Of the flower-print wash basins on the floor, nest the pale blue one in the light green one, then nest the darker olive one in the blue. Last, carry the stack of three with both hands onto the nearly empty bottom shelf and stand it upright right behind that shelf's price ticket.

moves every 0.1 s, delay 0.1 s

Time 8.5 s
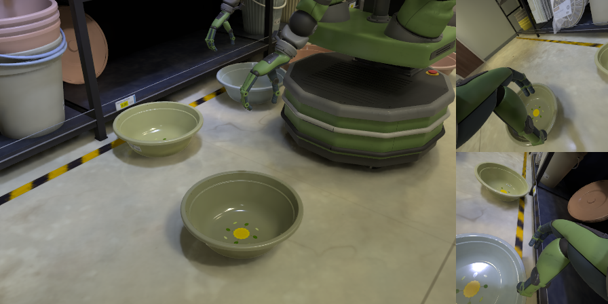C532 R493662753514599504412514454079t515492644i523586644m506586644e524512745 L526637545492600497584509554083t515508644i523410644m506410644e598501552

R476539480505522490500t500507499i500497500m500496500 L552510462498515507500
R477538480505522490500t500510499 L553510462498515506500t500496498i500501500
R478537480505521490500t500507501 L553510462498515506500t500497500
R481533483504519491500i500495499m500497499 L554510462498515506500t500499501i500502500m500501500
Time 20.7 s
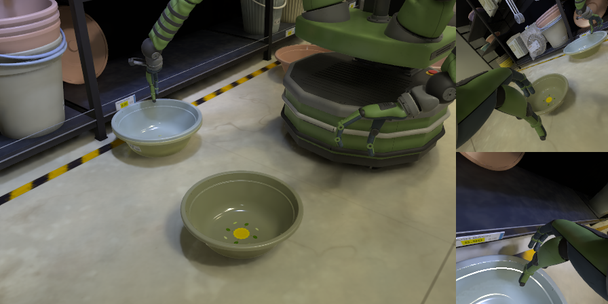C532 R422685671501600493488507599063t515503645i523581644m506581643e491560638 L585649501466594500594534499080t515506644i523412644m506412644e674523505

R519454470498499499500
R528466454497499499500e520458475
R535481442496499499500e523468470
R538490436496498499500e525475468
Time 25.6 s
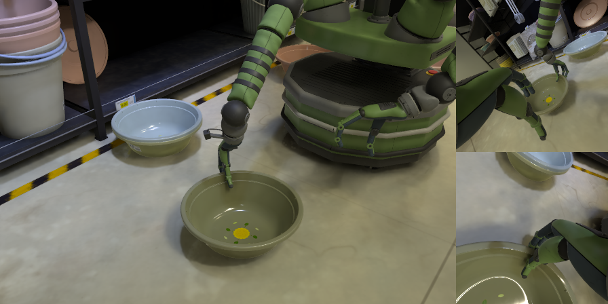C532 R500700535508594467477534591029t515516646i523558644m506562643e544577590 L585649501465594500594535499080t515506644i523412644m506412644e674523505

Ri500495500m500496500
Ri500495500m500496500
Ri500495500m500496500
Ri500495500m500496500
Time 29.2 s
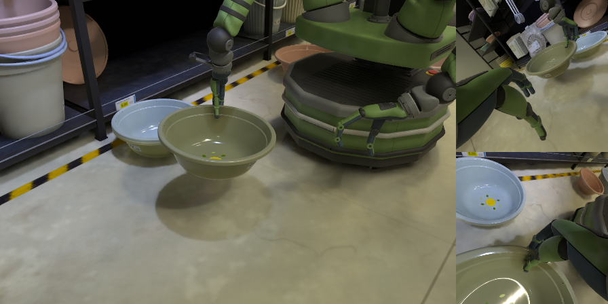C532 R490658575495594466512534593002t514528648i524544644m507547643e539521600 L585649501465594500594535499080t515506644i523412644m506412644e674523505

R483497573498523500500
R482497573499524500500e468486530 L499499502
R482497573499525500500e467488532 L493501510500501501500
R480497573499525500500t507529495e466490534 L485503520500502501500
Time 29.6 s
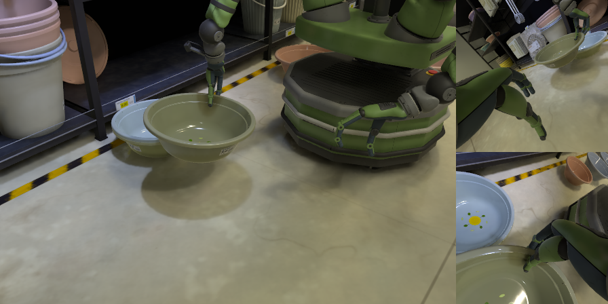C532 R484658596487594467533535588003t514528648i524544644m507547643e532515608 L585649501465594500594535499080t515506644i523412644m506412644e674523505

R478497572499526500500e466492536 L474505535501503503500
R477497570499526500500e466494537 L466507546501504503500
R476497568499526500500e466496538 L460508555501504504500
R475497566498525500500e467498538 L457509559500504505500
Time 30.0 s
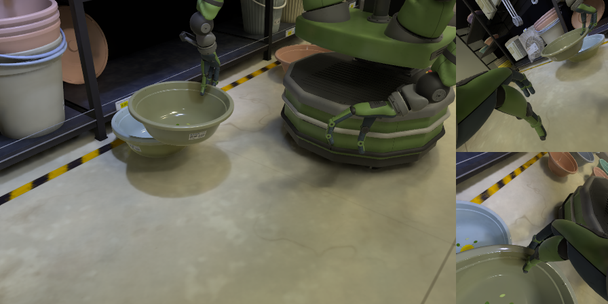C532 R477657618479594472555535576004t515526648i524544644m507547643e522513618 L579650509464593502593536497080t515506644i523412644m506412644e670526504

R473498565498525501500e468501538 L456509561500504505500
R472501562499525501500e468505537 L456510561500505505500
R473515555500523500500e466519531 L455510561501505505500
R477532545500519500500t506531496m499489494e464534524 L455510561501505505500
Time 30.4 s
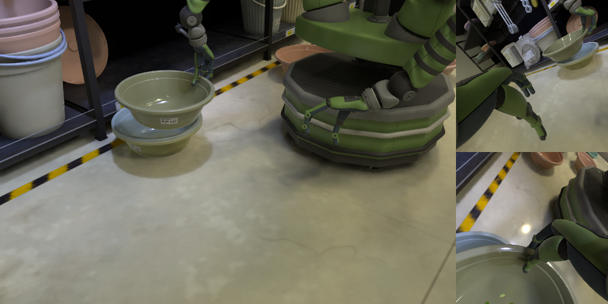C532 R469657638473594477573535559005t515526648i524544644m507547643e512513628 L566653526459591504591541493080t515506644i523412644m506412644e658532501

R484550530500513499500e465549513 L455510561501505505500
R491561516501507499500e470557504 L455510561501505505500
R496560507501503498500e476557499 L455510561501505505500
R499553502501501498500e482552497 L455510561501504505500
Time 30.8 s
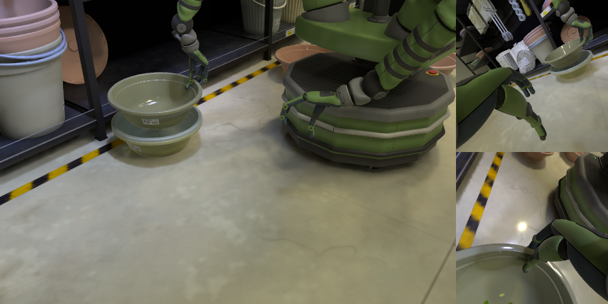C532 R463669649471594483582533546004t516527648i524545644m507547643e502524633 L552656544455589507588545488080t515506644i523412644m506412644e642541501

R499542501501500498500e488541497 L455509561500504505500
R500532499e491533498 L456509561500504505500
R500520499500500499500e495522498 L456510561500505505500
Re497512500 L456510561501505505500
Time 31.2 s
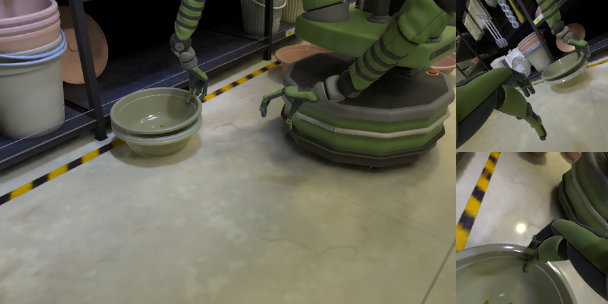C532 R462684650474595485584530546004t516527648i524545644m507547643e497538632 L537659562451587510585550485080t515506644i523412644m506412644e624550505

L455510561501505505500
L455509561501504505500
L455510560501504505500
L457509558501504505500
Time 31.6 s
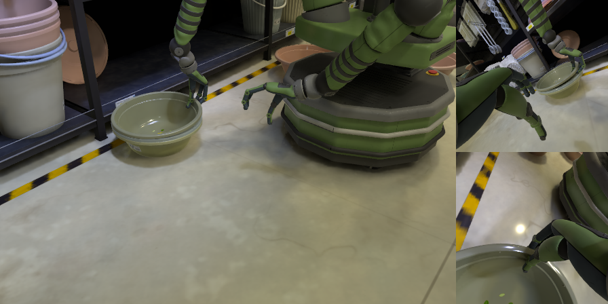C532 R462687650475596486584529546004t516527648i524545644m507547643e497541632 L524662581448584513582554481080t515506644i523412644m506412644e609559513

L462508551501504504500
L469507542500504504500
L480504528
hold
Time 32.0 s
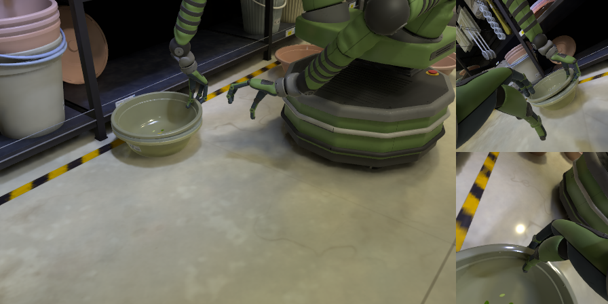C532 R462687650475596485584529546004t516527648i524545644m507547643e497541632 L511665597445582516579558478080t515506644i523412644m506412644e596567523

hold
Rt505530496i493478488m498489495
hold
hold
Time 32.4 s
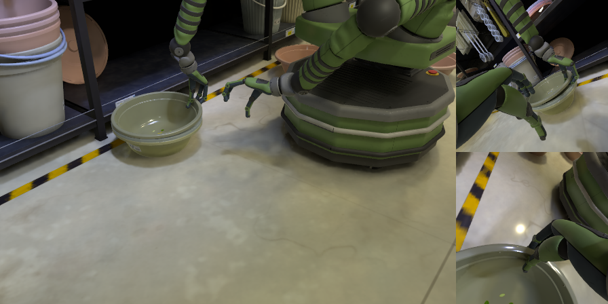C532 R462687650475596485584529546004t516527648i524545644m506547643e497541632 L508666600444581516578559477080t515506644i523412644m506412644e593569525

R500499500501500499500t502515499i497488495m500495497 L493504504
R501499500502500498500t500499500i500499500m501500500 L485509509
R501498500503500496500i500501500m501501500 L473516515
R502498501504500494500t501499500i499501500m501502500 L464521519501499500500
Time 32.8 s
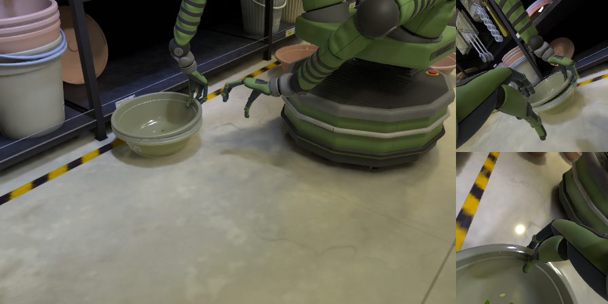C532 R462687650476596486584527546006t515525648i525545644m505547643e497542631 L507666601444581516578559477080t515506644i523412644m506412644e592570526

R503498501505500492500t501500500i499502499m501503500 L457525523e478532533
R503498502505500491500t501499500i499502499m500503500 L453527525e478535537
R503498502505500491500t500491499i500512499m500513500 L452527526
R503497502505500492500t500482498i499520499m500517500 L454527525
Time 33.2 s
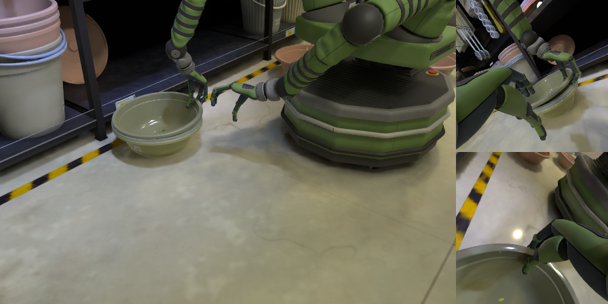C532 R463687650483598491586519547011t515523648i523548644m506550643e497545629 L495673607444581517578559478080t515506644i523412644m506412644e586578535

R503498502505500492500t500479497i499527498m500517500 L460524521
R503498501504499494500t500481497i499532497m500519500 L468519517
R504498502t500483497i499523499m500520500 L479512511
R504499502t500490498i500509501m500514500
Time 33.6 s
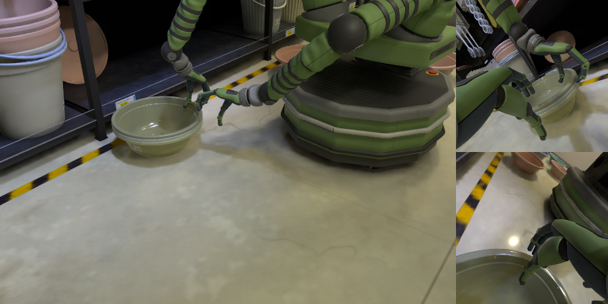C532 R465687651491600495587510548057t516502645i523577642m506571643e497549628 L482681614444581517578559478080t515506644i523412644m506412644e580587546

R505498502501500499500t500496499i501498502
R504498502t500502500i501496502
Rt500504501
R502499501
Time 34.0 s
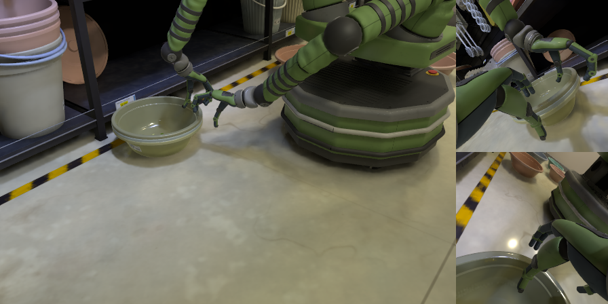C532 R466686652493600497587507549076t515493644i523585643m506584644e498549628 L479683615444581517578559478080t515506644i523412644m506412644e579589549

hold
hold
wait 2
R500507501498498503500t499504501i500495500m500495500 L495506502t500495501i500505500m500505500
R498515501496496506500 L489515504
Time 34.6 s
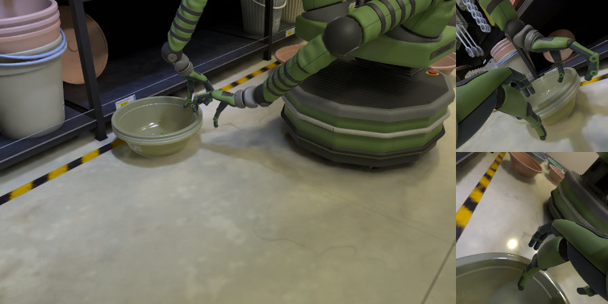C532 R466687652493600497587507548073t515496644i523585644m506584644e498549628 L479683615444581517578559478080t515506644i523412644m506412644e579589549

R497525502494494509500t500504501i500495500m500495500 L484523506t500495501i500505500m500505500
R496529501493493511500t500504500i500495500m500495500 L482528507499500500500t500495501i500505500m500505500
R495527499493494511500i500495500m500495500 L482526506t500495501i500505500m500505500
R493521497493496511500t500504500i500495500m500495500 L484524505t500495501i500505500m500505500
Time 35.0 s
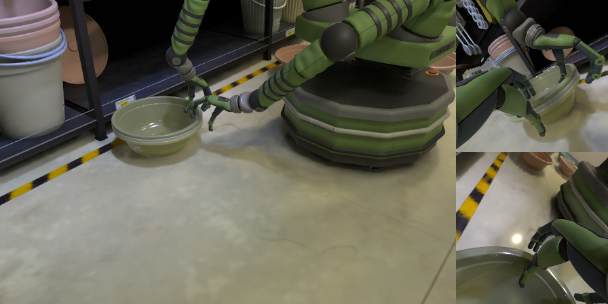C532 R465694652486599491583517553061t515501645i523578644m506577644e497551629 L474690617444581516578559478066t515500645i523419644m506419644e579594554

R491515495494498510500t500505501i500495500m500495500 L487522504t500496501i500505500m500505500e498521525
R491511495495499508500t500505501i500495500m500495500 L489521503t500496500i500505500m500505500e496516527
R493507496497499506500t500505501i500495500m500495500 L492515503t500496500i500505500m500505500e496510522
Rt500504500i500495500m500495500 L495508501t500496500i500505500m500505500e497505514
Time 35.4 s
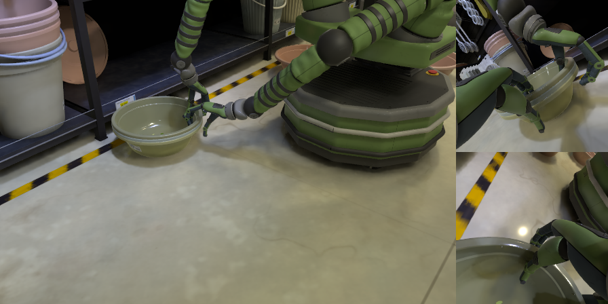C532 R462699650476596484580528553049t515507646i523571644m506571644e495552631 L470697618444581516578558478055t515495646i523425644m506425644e578601562

R499501499499500502500t500504500i500495500m500495500 Lt500495501i500505500m500505500
R500499500t500504500i500495500m500495500 Lt499495500i500505500m500505500
Rt500505500i500495500m500495500 Lt499495500i500505500m500505500
Rt500505500i500495500m500495500 Lt500496500i500505500m500505500
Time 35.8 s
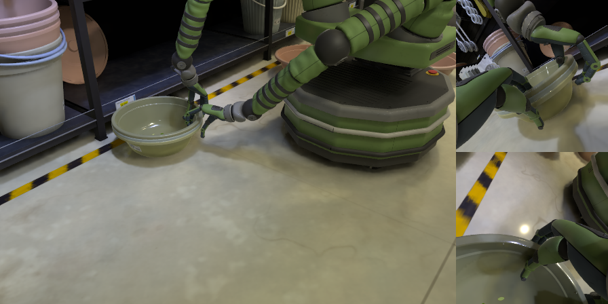C532 R461700650474595483579531553038t515512646i523565644m506565644e495553632 L469699618444581516578559478043t515489646i523431644m506431644e577602565

Rt500499500i500495500m500495500 Lt500495500i500505500m501500500
Ri500495500m500495500 Lt500495500i500501500m500499500
Ri500495500m500495500 Lt500495500
Ri500494500m500495500 Li500504498m500503499
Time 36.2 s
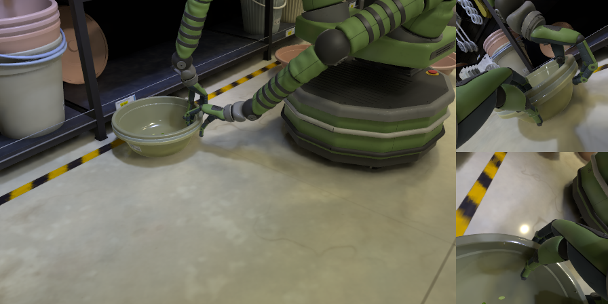C532 R461700650474595483579531553031t515512646i523559644m506559644e495552632 L469699618444581516578559478035t515483647i523434644m506432644e577602566

Ri500494500m500495500 Lt501486501i499512496m500507498
Ri500494500m500495500 Lt501472499i498520493m500511496
Ri500494500m500495500 Lt502462497i497523491m499512495
Ri500494500m500495500
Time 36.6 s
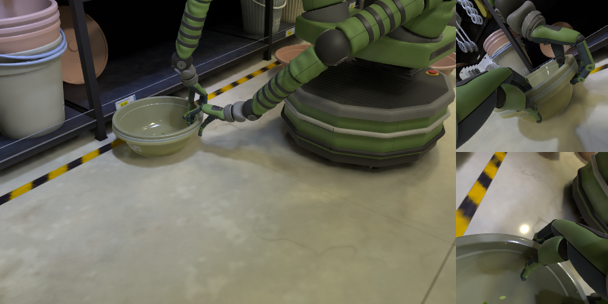C532 R461700650474595483579531553025t515512646i523552644m506552644e495552632 L469699618443581516578559478025t515476647i523437643m506436643e577602565

Ri500494500m500495500 Lt502466495i496526490m500514495
Ri500499499m500495500 Lt502468495m500515495
Rt500504500i499497498m500500499 Lt502469495
R500497500t500516501i497491495m500497497 L500498501i498527489
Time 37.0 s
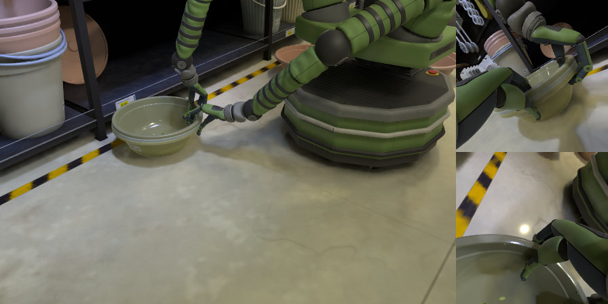C532 R461700650474595483579531553021t515512646i523548644m506547644e495552632 L469698618443580516577560478021t514472648i522436644m506435644e577602565

R502489505t501530501i496483492m499493495 L502489505
R505478511500501500500t502538499i495478488m499489494 L503478511500501499500
R509462519500502500500t502534498m499489494 L505463519500502499500
R511451525500503500500t501532496i493475486m500486493e501450517 L507452525499503499500
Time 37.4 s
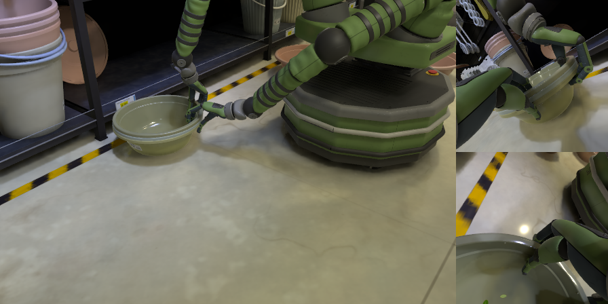C532 R462697652475595483579530553008t515524649i522547644m506547643e495551632 L470695620442580516577560478021t515472648i524437644m506435644e577600565

R513441529499504501500e503442521 L508444529499504499500
R512437531499504502500m499486493e506438523 L509441531499505499500t503471496m499516493
R512435533499504503500e509438524 L509439531500505499500
R511437535499504503500 L508440534500505499500t503472495
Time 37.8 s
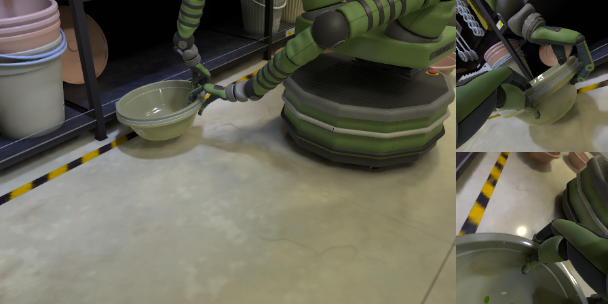C532 R466681660476596484582528550009t516523649i524548644m507548643e495536637 L472679628443580518576560475018t515468648i524436644m506435645e573588562

R508441539499505504500 L504443538500505500500
R504445544499506504500 L498448543500506500500
R498454550499506504500 L491457549500506501500t503472495
R492463555499507503500 L484466554500507501500
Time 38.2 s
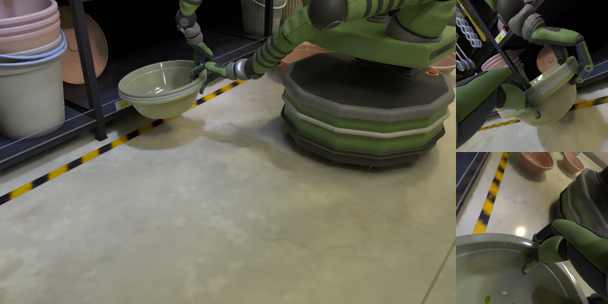C532 R468664672475596486584528546009t516523649i524548644m506548643e498520644 L473663640444580521575560472019t515470648i524436644m506435645e570574563

R485475559499507503500 L477477558500507501500
R480484560499507503500 L472486559500508501500
R476492560499507504500t500531496m499487494 L468494559501508501500i495527489
R474497560499507504500 L466499559501507502500
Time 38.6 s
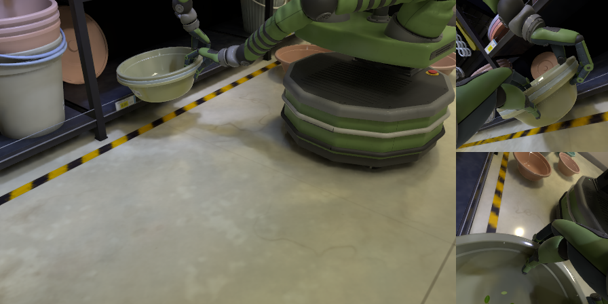C532 R463657689475596488587528540009t516523649i524548644m506548643e497515654 L465656657444579526571561466019t515470648i524436644m506435645e566570574

R474501559499507504500 L466503559501507502500
R475504557500507504500 L467506556501506502500t503469495i498525490m500514494
R481508549500506504500 L474511548501506502500
R487512539500505504500 L482516538i497525489e511540558
